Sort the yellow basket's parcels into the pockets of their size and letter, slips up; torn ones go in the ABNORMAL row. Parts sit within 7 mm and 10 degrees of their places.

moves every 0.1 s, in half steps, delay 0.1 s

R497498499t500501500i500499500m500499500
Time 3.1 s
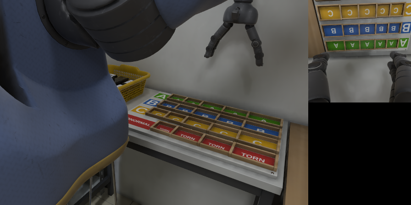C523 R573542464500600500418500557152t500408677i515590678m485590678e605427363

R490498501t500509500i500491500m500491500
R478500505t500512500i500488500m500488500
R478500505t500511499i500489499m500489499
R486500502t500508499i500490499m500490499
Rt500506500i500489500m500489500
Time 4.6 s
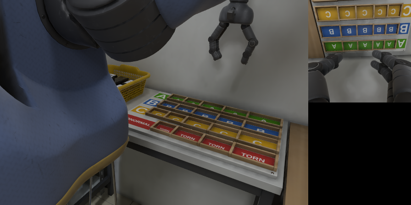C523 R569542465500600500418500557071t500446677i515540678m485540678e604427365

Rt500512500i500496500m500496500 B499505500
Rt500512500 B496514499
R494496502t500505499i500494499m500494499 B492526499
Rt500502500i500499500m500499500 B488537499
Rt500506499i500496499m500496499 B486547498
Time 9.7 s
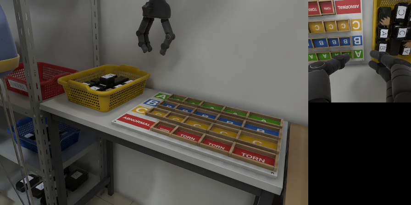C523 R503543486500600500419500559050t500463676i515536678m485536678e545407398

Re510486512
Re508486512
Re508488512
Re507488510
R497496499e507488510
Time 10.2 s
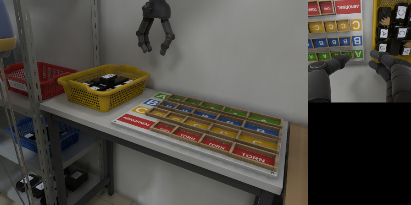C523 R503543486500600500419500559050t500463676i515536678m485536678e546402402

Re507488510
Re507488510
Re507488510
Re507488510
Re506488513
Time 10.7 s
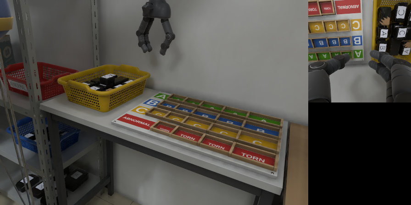C523 R503543486500600500419500559050t500463676i515536678m485536678e548398406

Re506488511
Re505492509
R497496499e504492507
Re504494505
Re504496505
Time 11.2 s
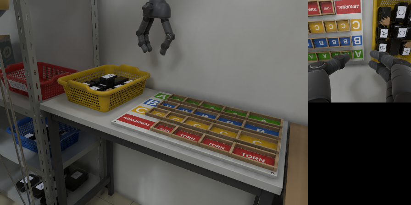C523 R503543486500600500419500559050t500463676i515536678m485536678e549394409

hold
Re503498503
R497496499
Re503496501
hold
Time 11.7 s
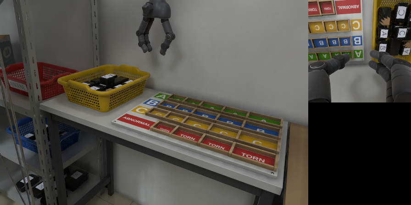C523 R503542486500600500419500559050t500463676i515536678m485536678e549392411

hold
R496496499
hold
hold
hold
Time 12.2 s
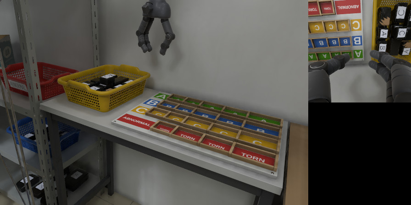C523 R503542486500600500419500559050t500463676i515536678m485536678e549391411

R482500503e505524503
R464506507499498498500e509548508
R442514514499496498500e505570523
R424518520500494500500e497564539
R409522522500492500500e482544564
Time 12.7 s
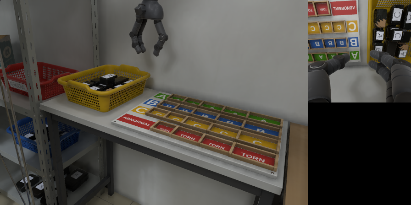C523 R495545488501600500418500557050t500463676i515536678m485536678e550399414

R400524523500492500500e472532578
R395524527500494500500e466530584
R397524526500494500500e463530583
R403528524502492499500e460534580
R404534522503492501500e456536579
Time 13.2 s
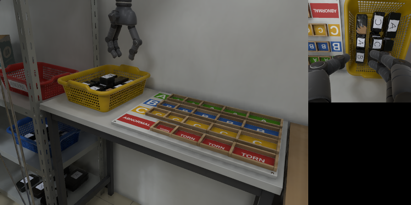C523 R470552494501600500415501552050t500463676i515536678m485536678e542408435

R420542519e460540567
R442546514500496500500e469548549
R466544506e485542526
R485532500
R498512501
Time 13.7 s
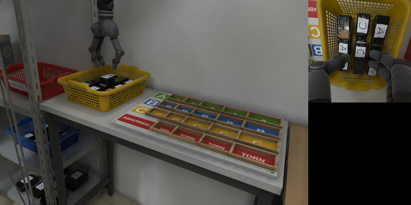C523 R455563498501600500413501549050t500463676i515536678m485536678e532418452

hold
hold
hold
R494516502501502502500
R494534500
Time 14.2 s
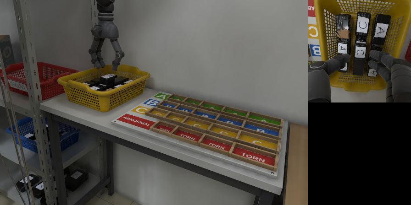C523 R454565498500600500413500549050t500463676i515536678m485536678e532420452

R496542499502502499500
R496538499502502499500
R496532499
R497526499t500504500i500497500m500497500e496522501
R497516499t500511500i500489500m500489500e498512501
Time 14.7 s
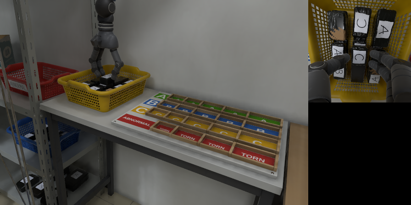C523 R454575499500600501413499550050t500463676i515536678m485536678e532428452

Rt500511500e503502497
Rt500499500i500501500m500501500
R497500499t500502498i500500499m500500499
Rt500506498i500498499m500497499
Rt500507498i500496499m500495499
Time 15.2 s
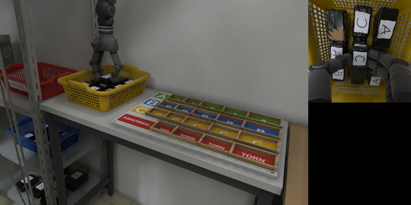C523 R454577498500600501414499550041t500468676i515532678m485532678e531429453

R496494501t500507499i500495499m500494499
R496478501i500494499
R497460499m500494499
R503440495500494500500t500507498
R511434488500486500500e515446481
R528452476500476500500
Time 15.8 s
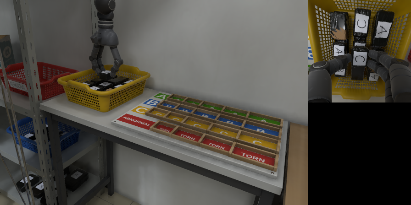C523 R454570498500600501413499549040t500469676i515531678m485531678e533424451

R545478463500466500500
R555494453499462498500
R556498453497462499500e543502430
R558500452498462501500e549522415
R558502452500462500500
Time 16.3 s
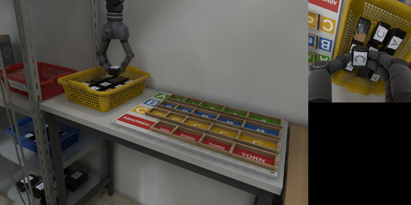C523 R466563489500600501402500522040t500469676i515531678m485531678e541417438

R556502453499462498500
R556500453499462498500
R556500453499462498500
R558500452500462500500e540530395
R560502452500462500500e540548380
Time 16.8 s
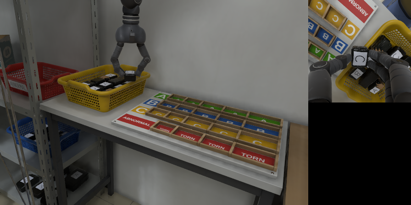C523 R482564477500600501401500487040t500469676i515531678m485531678e550418418

R562506449499462498500
R558506452499460498500
R555510453499460498500
R556512453499462498500e519530400
R556514453500462500500e515536395
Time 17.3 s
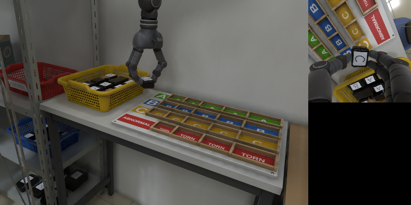C523 R498567464500600500412500453040t500469676i515531678m485531678e557423394

R560518450500462500500
R559516454502462499500
R558518452501462497500
R556516453499462498500e501522416
R553520456499464498500
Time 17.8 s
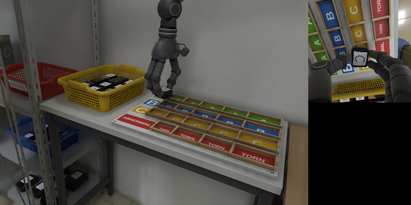C523 R514572452500600501432501426040t500469676i515531678m485531678e559428371

R544526461500470500500
R530528476502480499500
R511528488499490498500
R501518497
R498504501
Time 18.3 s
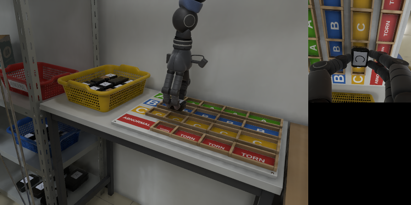C523 R524579443500600501451501413040t500469676i515531678m485531678e559432360

R497496499502500499500
hold
R497496499
R498500501
R496512501
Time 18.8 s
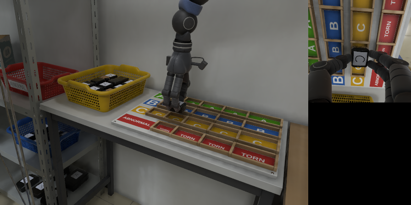C523 R524580443501600501451501413040t500469676i515531678m485531678e559433359

R494524502
R496528501
R496526501
R497522499500500500500
R496518499t500505499i500496499m500495499
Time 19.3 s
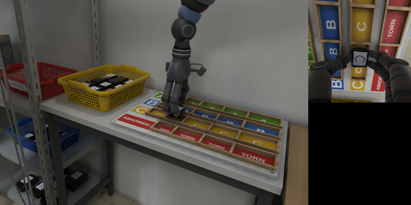C523 R524586444501600501451501413040t500469676i515531678m485531678e559436362

R497512499t500502500i500499500m500498500
R498504501t500499500i500501500m500501500
Rt500498500i500502500m500502500
Rt500497500i500503500m500503500
hold
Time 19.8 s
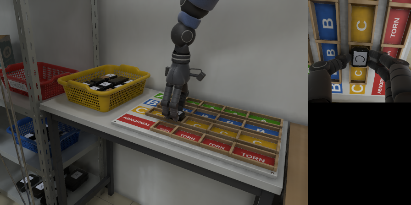C523 R524589444500600501451501413043t500467677i515533678m485533678e558438363

Rt500498500
R497494499t500498500
R497480499
R494460500500502500500e501480491
R481446506500508500500e502474499
R466442513498518501500
